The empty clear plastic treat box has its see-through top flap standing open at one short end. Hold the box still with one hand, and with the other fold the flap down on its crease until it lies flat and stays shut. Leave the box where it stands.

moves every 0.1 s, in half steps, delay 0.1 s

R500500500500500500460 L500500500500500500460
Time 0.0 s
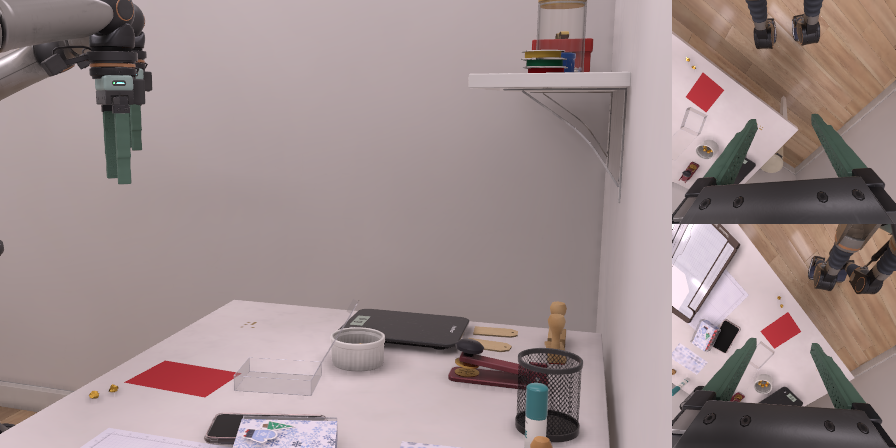C509 R422529517500600500454500589080e382485460 L403523603501600499453501588080e351475651

R507500501500502500460 L504502495497496500460
R520502501501508498460 L509504489494492500460
R540504503500516497460 L518506479487484502460
R560506504500522494468 L525508468482476503466
R573506507501526493500 L530510462479472503500
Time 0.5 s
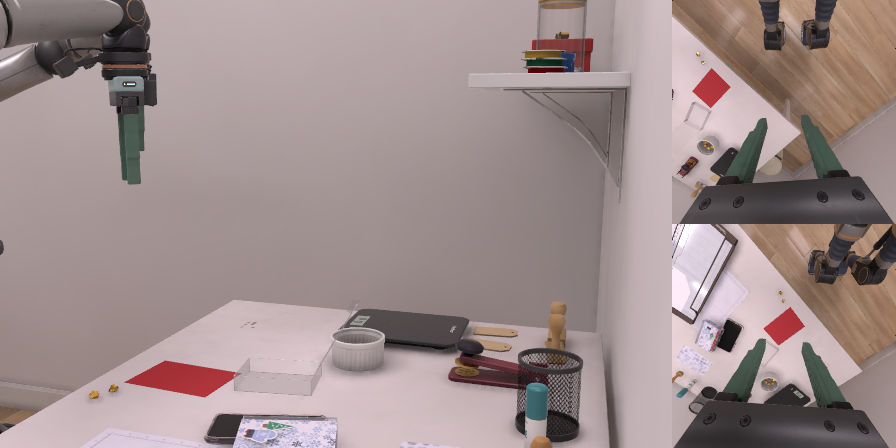C509 R430530518502600500464501593044e384480463 L407524599500600491443508582041e353477649

R579508507501530493500 L533512462479470503500
R580508505501530493500 L533510462479470503500
R579506507501528493500 L531510464479472503500
R579506507502530491500 L531510464479472503500
R579506507502530491500 L533510462479470503500
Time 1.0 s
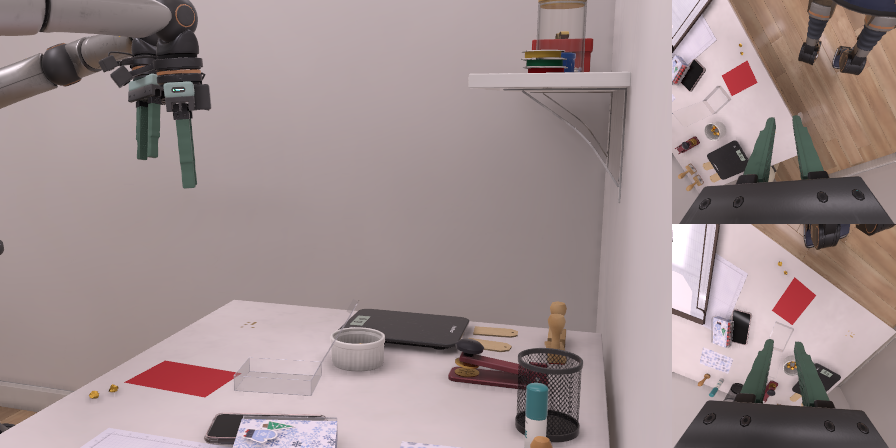C509 R452532520508600500491501600030e392472475 L416527589502596471423520560025e357483645

R577506505501528493500 L533508462479470503500
R574506506501528493500 L533508462479472503500
R563506504501524493500 L529508469483476501500
R544504504500516494500 L521506479487482500500
R526500501500508497500 L512502486492490501500
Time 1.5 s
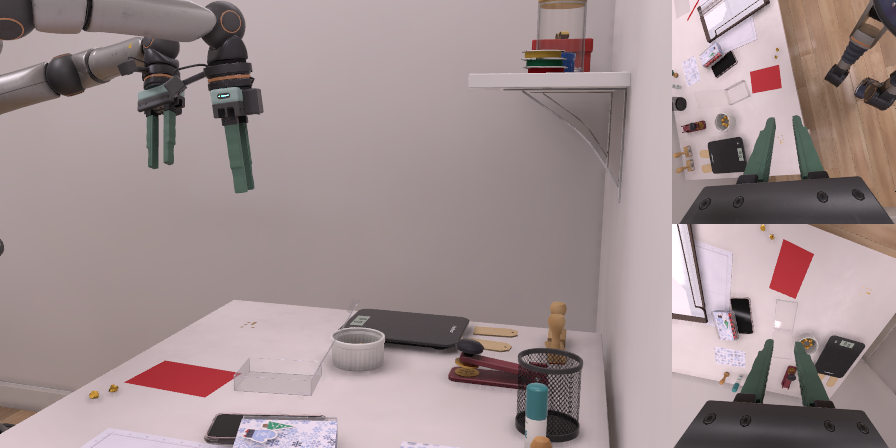C509 R470534522513599498514500599030e400471487 L423529580508590456411526536025e359488643

hold
hold
hold
hold
R500504500 L500504500
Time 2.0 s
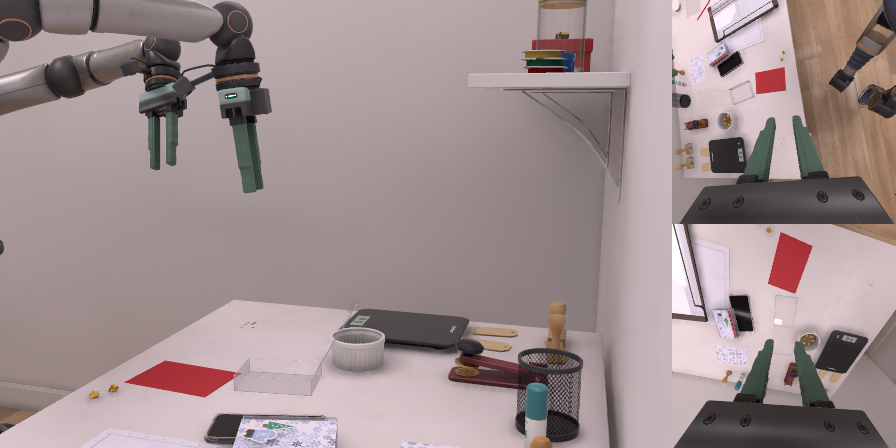C509 R471533522513599498515500599030e401471488 L424529579509589455410526535025e359488643

R500510500e500512497 L500510500e499504502
R500520500e500522497 L500520500e497514500
R500528500e498530499 L500528500e499528502
R500536500e498534499 L500536500e499536502
R500544500e498540499 L500544500e500542503
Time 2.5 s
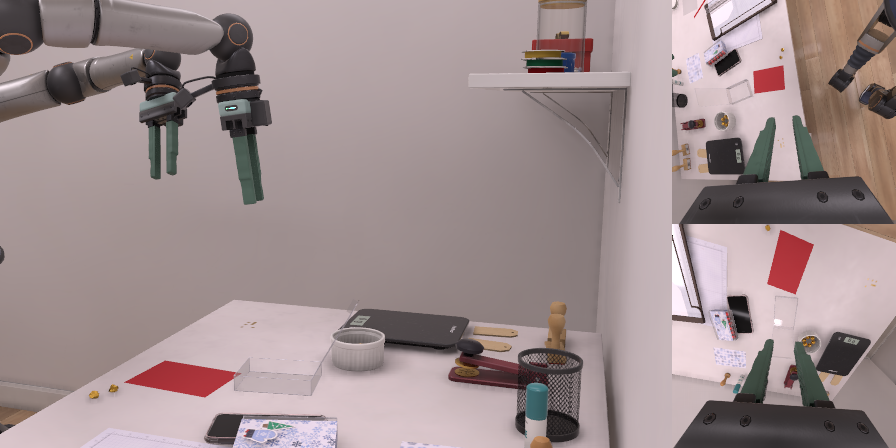C509 R471540522513599498515500599030e401477488 L424535579509589455410526535025e359494643

R500548500e498542499 L500546500e500544503
R500546500e500542500 L500544500e499542502
R500544500e498542499 L500544500e499542502
R500542500e498540499 L500542500e500540500
R500538500e498538499 L500538500e500538500
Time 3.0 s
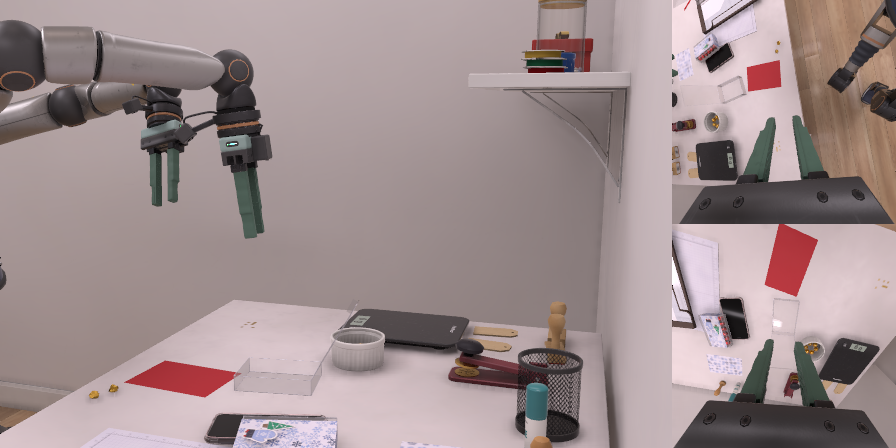C509 R471553522513599498515500599030e401489487 L424548579509589455410526535025e359506644

R500534500e498536499 L500534500e500536500
R500534500e498536499 L500534500e500536500
R500536500e500536500 L500536500e500536500
R500536500e500536500 L500536500e500536500
R500536500e498536499 L500538500e500536500
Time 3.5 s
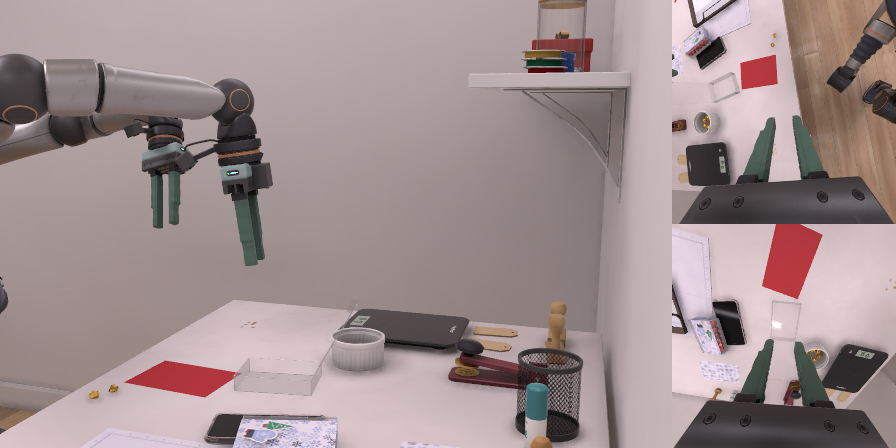C509 R471562522513599498515500599030e401499487 L424558580509589455410526535025e359516644

R500532500e497536500 L500534500e500534500
R500536500e499538502 L500536500e500536500
R500538500e500540500 L500538500e500540500
R500540500e500538500 L500540500e500540500
R500538500e498538499 L500538500e500538500
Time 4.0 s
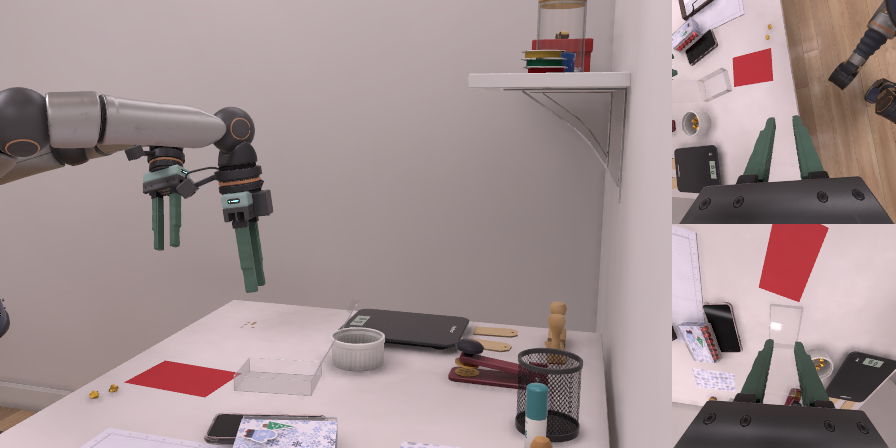C509 R471573522513599498515500599030e401509487 L424568580509589455410526535025e359526644

R500538500e498538499 L500538500e499538502
R500536500e500538500 L500536500e500536500
R500536500e500536500 L500536500e500536500
R500536500e500536500 L500534500e500536500
R500538500e500536500 L500538500e500538500
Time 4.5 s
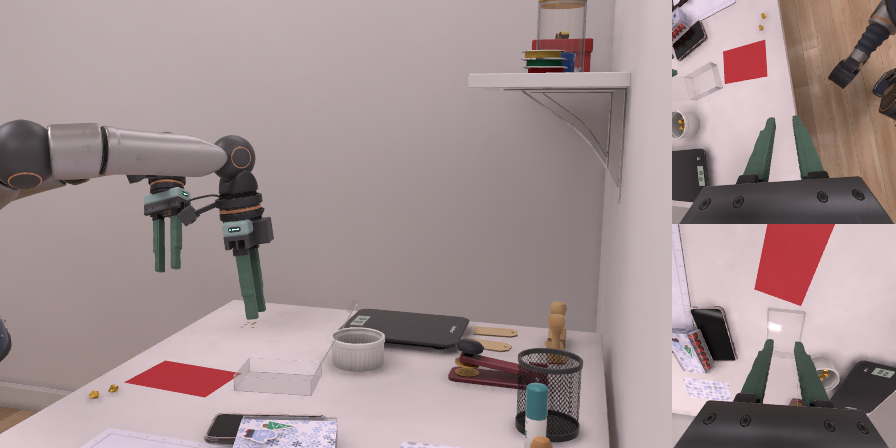C509 R471583522513599498515500599030e401520487 L424578580509589455410526535025e359536644

R500538500e498536499 L500538500e500538500
R500536500e498536499 L500536500e500536500
R500534500e498536499 L500534500e500534500
R500532500e499534502 L500530500e498532499
R500524500e497534503 L500524500e498530496
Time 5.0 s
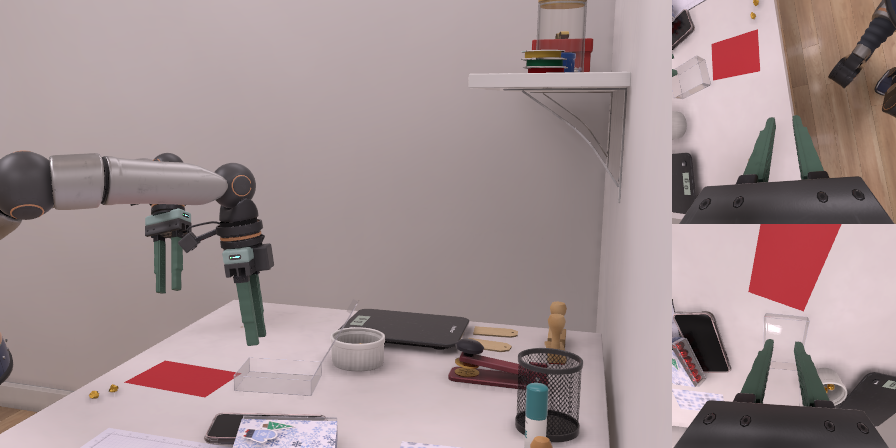C509 R471593522513599498515500599030e401529487 L424588580509589455410526535025e359546644

R500514500e499524502 L500516500e500522497
R500506500e500510500 L500508500e500510500
L500502500
L500502500500498500500
hold
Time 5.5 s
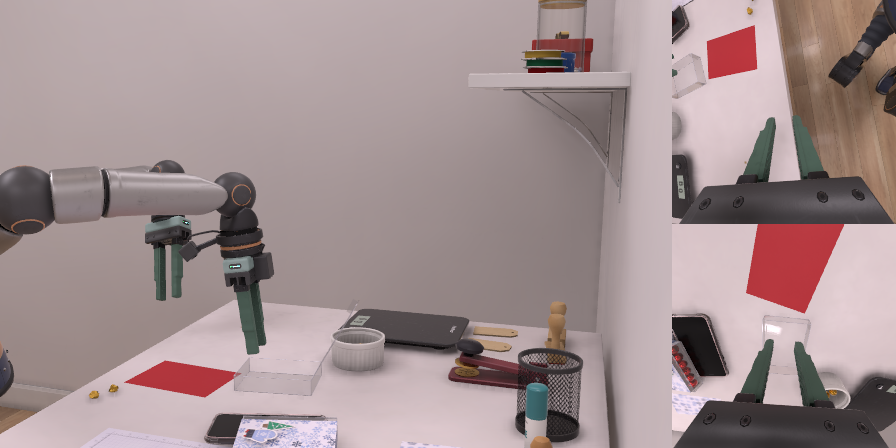C509 R471595522513599498515500599030e401532488 L424590579509589455410526534025e359549643

hold
R498512506500502500500 L505502494497496500500
R494524510 L512504486493490502500
R492536512500502497500 L521506479487482502500
R492544512 L528508471483476501500
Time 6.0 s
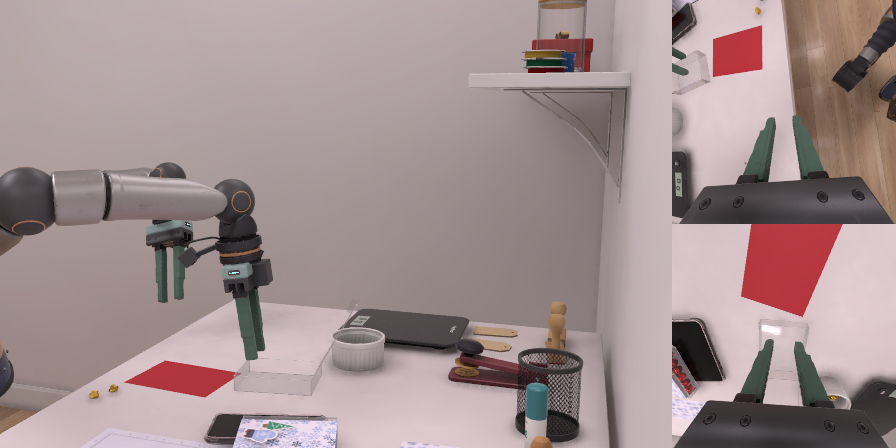C509 R470599524514599498516500599030e401533487 L427591577512587451407527526025e360550643

R492542509 L531508466480474502500
R496534505 L531510466479474503500
R496524502 L533510468479472503500
R496518505 L533510468480472504500
R498510506 L533508468482472503500
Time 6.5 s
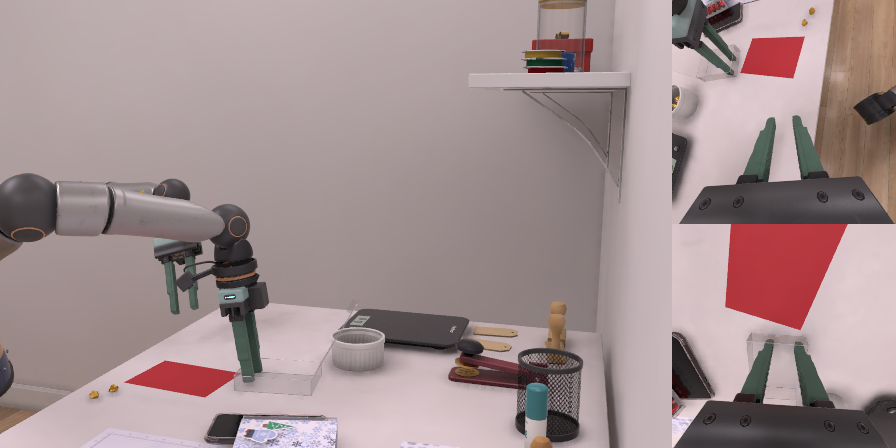C509 R469607525515599498516500599030e402535487 L435593568523577440404526496025e361556641

R496508507 L533510470480474502500
R494506513 L533512470479474503500
R493506518 L533512470480472504500
R492508522 L533512470482472503500
R491508526 L533512470480472502500
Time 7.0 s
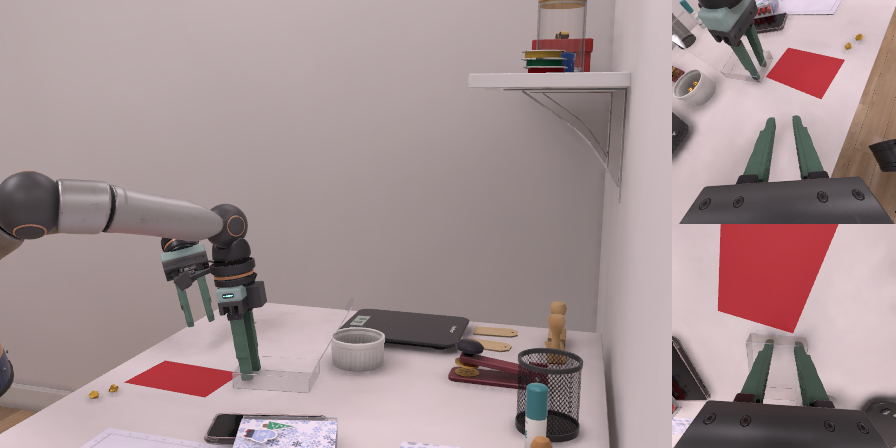C509 R467607529515599498517500599030e402534488 L445596560537566435408520467025e363560638

R489506528 L530512471480472502500
R488506529 L532514472482472503500
R489506528 L533514473482474503500
R489506528 L533514473479474503500
R490506523 L532514475479472503500
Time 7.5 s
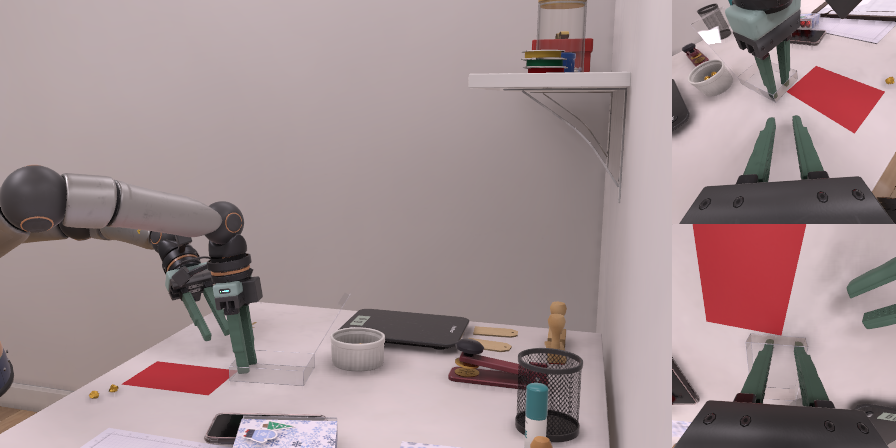C509 R465607536515599498516500599030e403532492 L453600552553555435419509442025e364564633

R492506519 L529514475482474503500
R494506516 L524510481487480502500
R495506512 L516508487492486501500
R498506506 L508504494
hold
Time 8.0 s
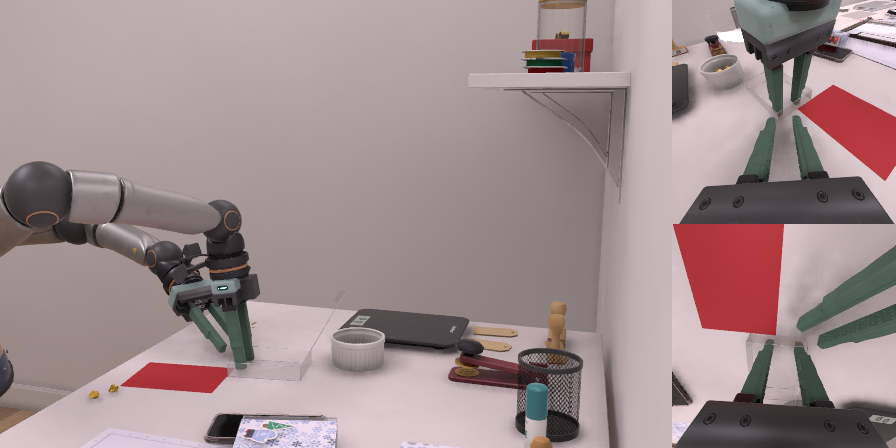C509 R463607540515599498516500599030e403531494 L459602548562549439429501429025e365564627

L502500501500500500500
hold
L500502500
hold
R500504500
R503490500500500497500 L506502500495500496500
R508470497498500493500 L513504498492498493500
R521440494498500487500e489490491 L515504495491498492500
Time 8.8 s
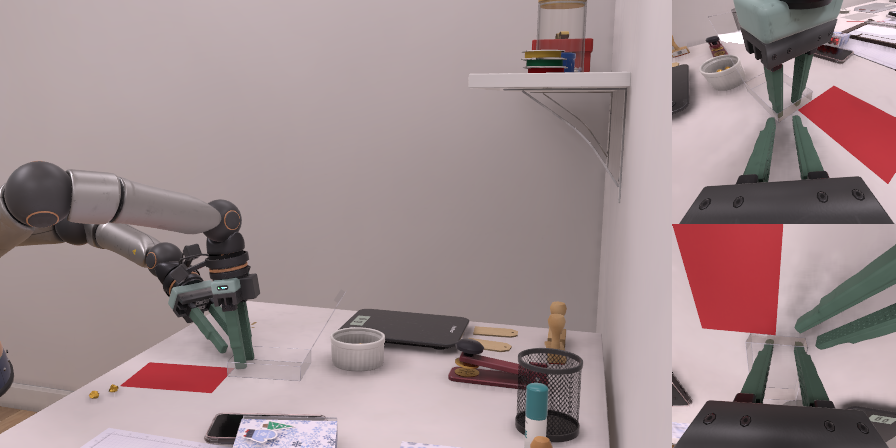C509 R464606540516599498516500599030e402530494 L460603548563546438430500429025e365566627

R532420490497500482500e489492488 L513502490491500492500
R542412488497500479500e489486498 L512502492491500492500
R547412488495500478500 L511500493494498492500
R554412489495500478500e497488513 L510500495497498495500
R560418485497500479500e505498515 L505500494497500497500
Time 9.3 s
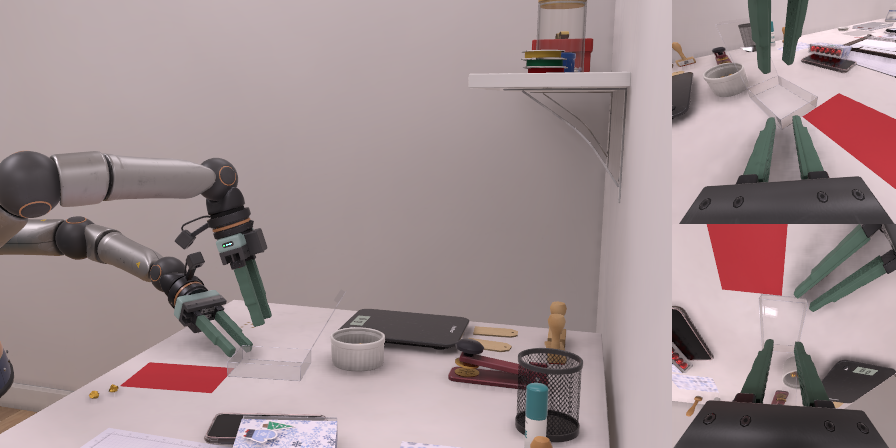C509 R474583537534594495516500599030e399527494 L463603546567537436431500428025e365572625

R568432485496500480500e510500525 L503502497
R580440484495500478500
R591460483495500478500
R597482483495500478500
R590508485495500478500
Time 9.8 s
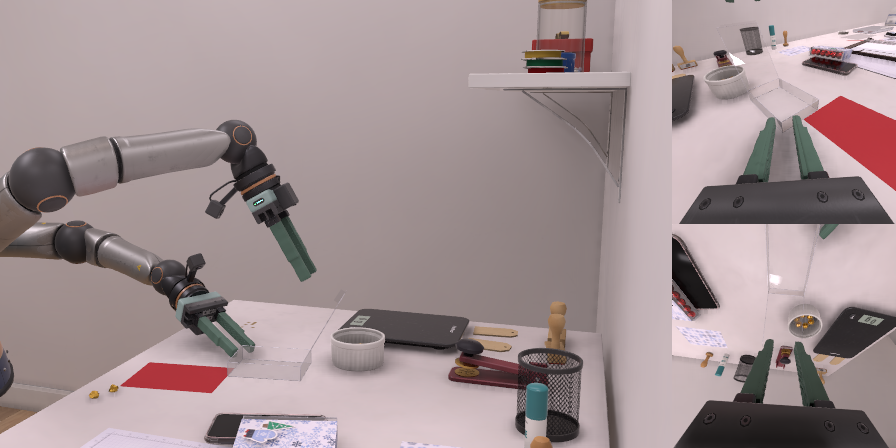C509 R496568533551586492516500599030e405529503 L464603545567536435430500428025e365573624

R578526485497500479500
R546538492498500487500
R517542499
R499536502500500497500
R492528501
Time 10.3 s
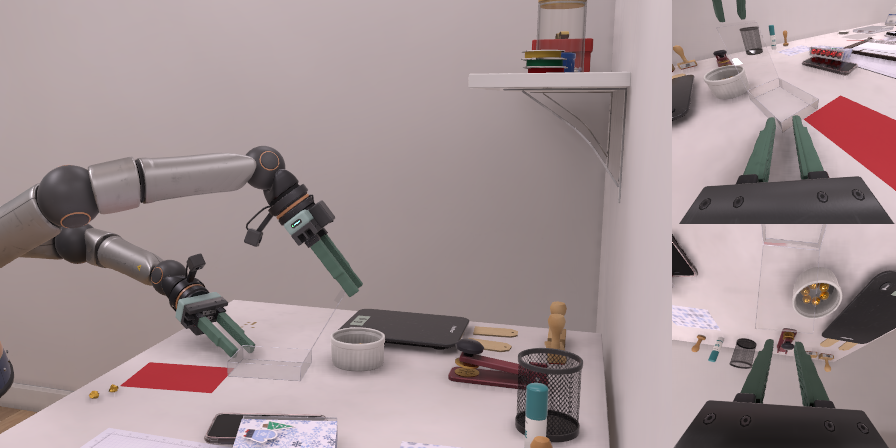C509 R509576531561579490516500599030e408534505 L464603545567536435430500428025e365573624

R482514503500500503500
R472500505502500510500
R455492509503500518500
R441492510505500525500
R430494514505500531500
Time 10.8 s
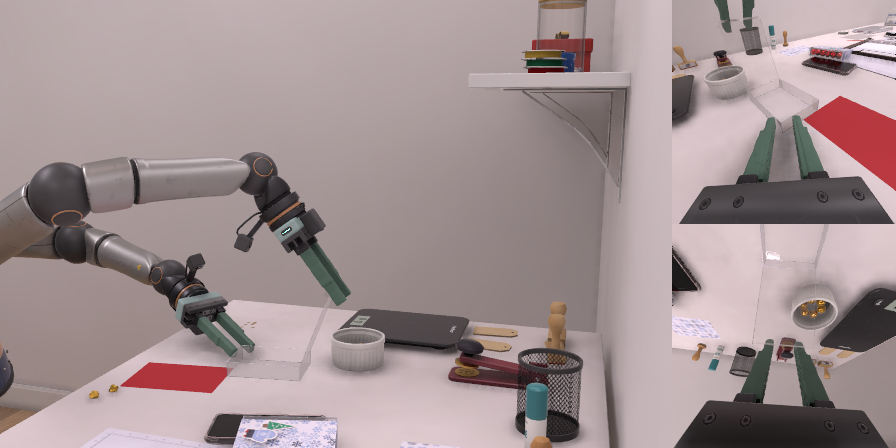C509 R501577532554584491516500599030e406531503 L464603545567536435430500428025e365573624

R424500512505500531500
R423510513505500531500e496498486
R427518511507500532500
R434528512507500535500
R440534512505500534500
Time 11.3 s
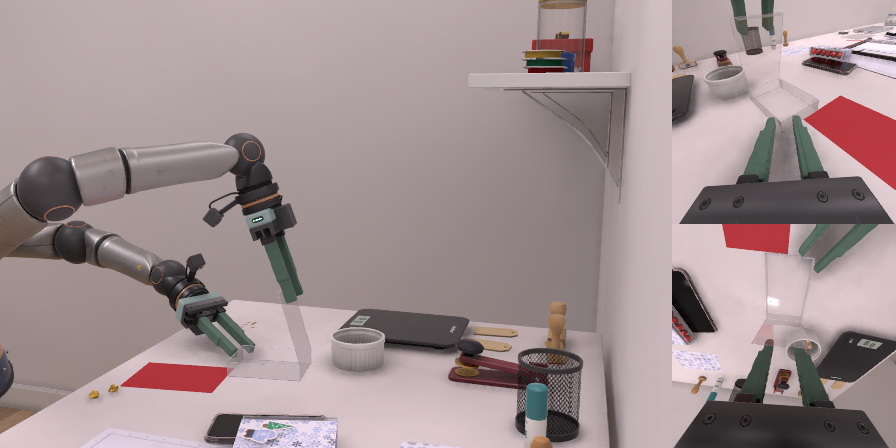C509 R481579535527596496516499599030e405531500 L464603545567536435430500428025e365573624

R448546508503500521500
R454554508
R462556507
R472554505
R482548503
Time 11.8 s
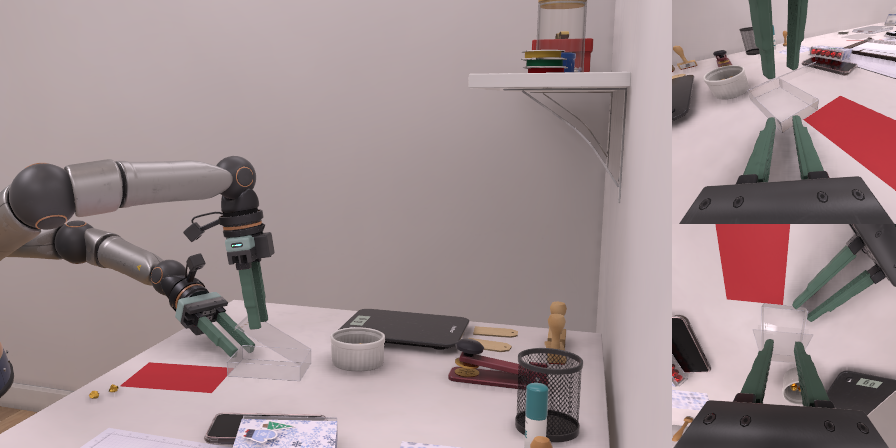C509 R468593537515599498516500599030e403533493 L464603545567536435430500428025e365573624

R490538502
R496528502
R496522502
R497518500
R497518500
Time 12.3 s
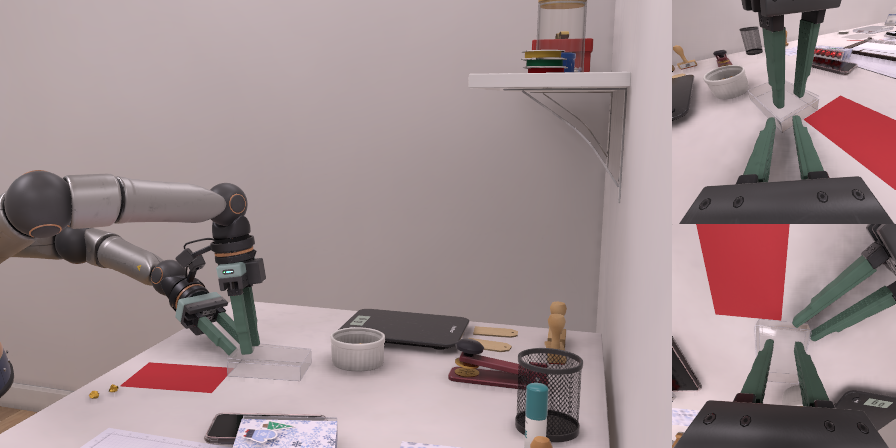C509 R466601538515599498516500599030e404535491 L464603545567536435430500428025e365573624

hold
hold
hold
hold
hold
hold
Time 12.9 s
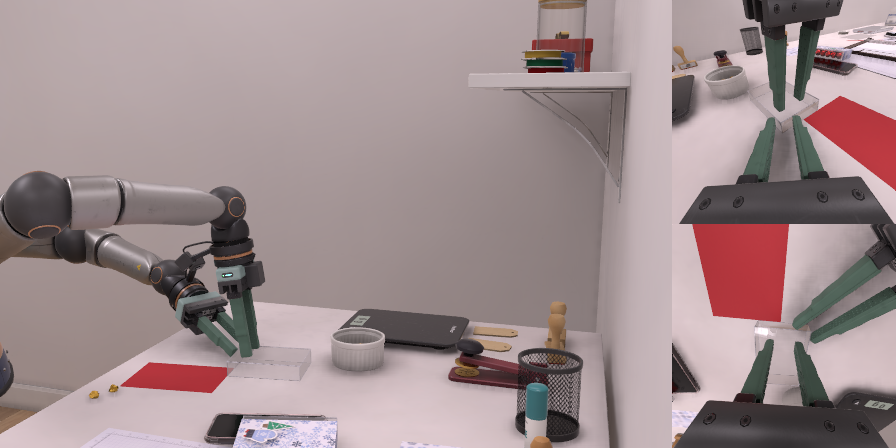C509 R466602538515599498516499599030e404535491 L463603545567536435430500428025e365573625

hold
R498512499 L501502498
L503502497
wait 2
R498508499 L495502503502500501500
R498506499 L488498511505500504540
R501506490 L479492521509500508540
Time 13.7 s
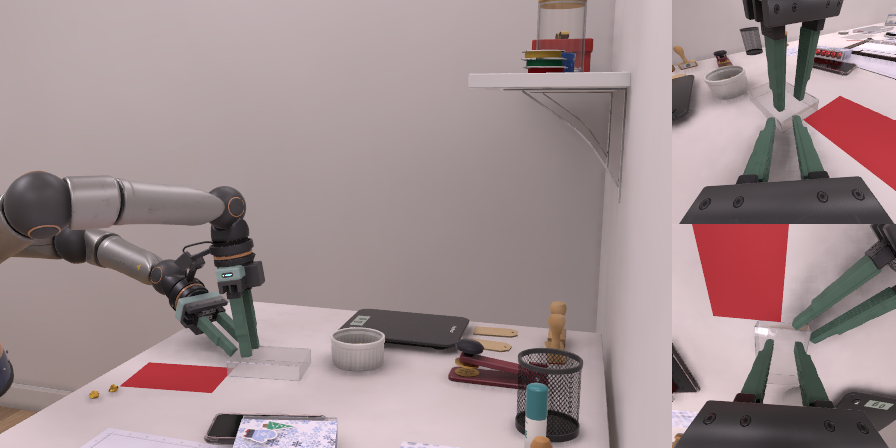C509 R466601538515599498516499599030e404535491 L463603546567537435430500428025e365571626

R504506480 L471488533511500512540
R511506465499500502500 L463484540512500513540
R515506455 L458478543514500515535
R515506449 L462478538514500515500
R516506451 L467480532512500513500
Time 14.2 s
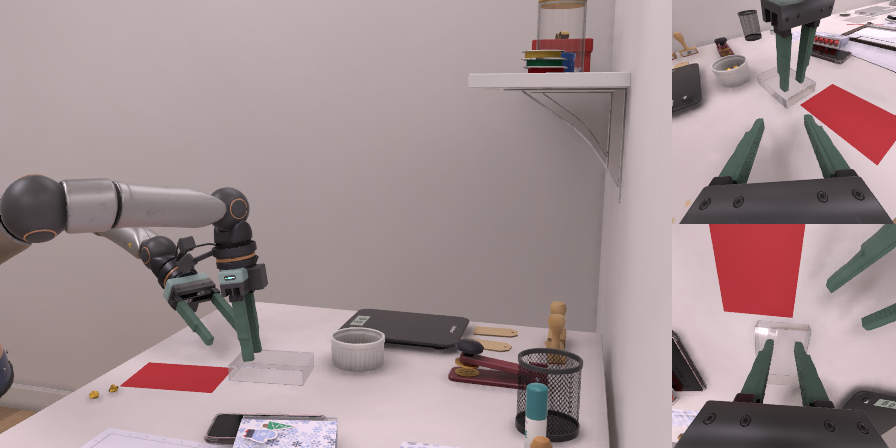C509 R468601531514599498516499599030e403536487 L453598555562550440431500428068e362553636

R513506461 L476486522508500509500
R508504472 L485490514503500505500
R503494484 L493496508503500503500
R498478493499500502540e498500496
R486450501500500500540
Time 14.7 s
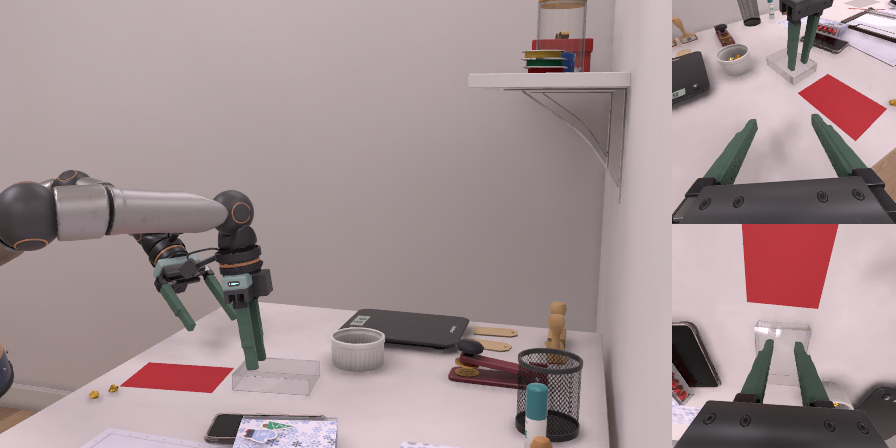C509 R470600523514599498516500599031e402537485 L449595560559557443431500428080e360548639

R475434505500500500540
R464430506500500500536
R459438507
R465452507
R475470505
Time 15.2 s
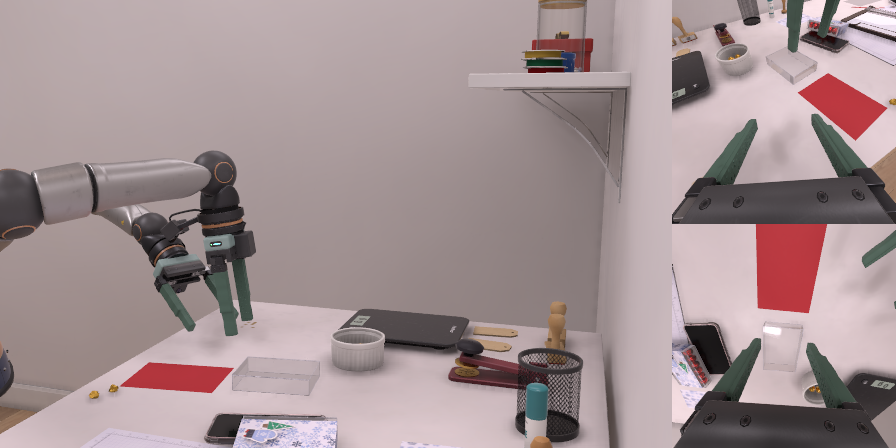C509 R462583525515599498516500599076e396532482 L449595560559557443431500428080e360548639

hold
R497498500
hold
R500500500
hold
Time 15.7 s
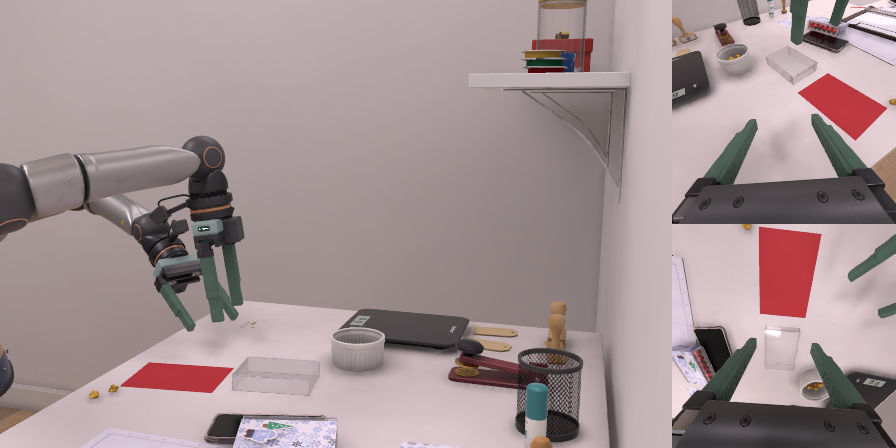C509 R460581525514599498516500599080e396531482 L449595560559557443431500428080e360548639

hold
hold
hold
hold
hold
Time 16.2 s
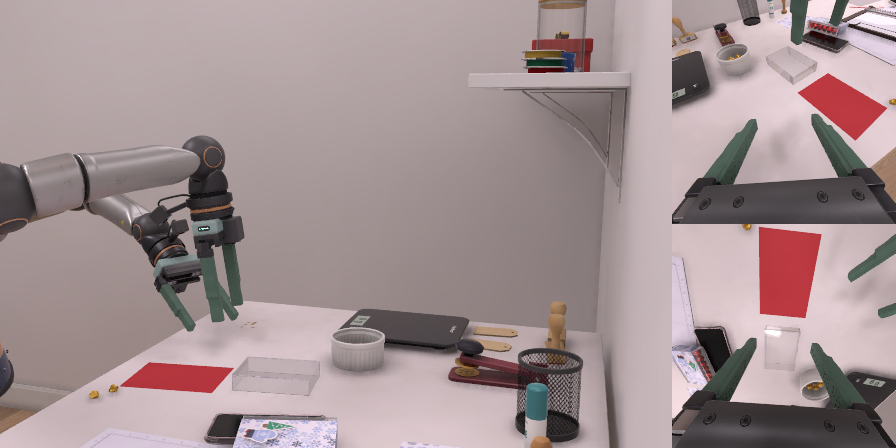C509 R460581525514599498516500599080e396531482 L449595560559557443431500428080e360548639

done
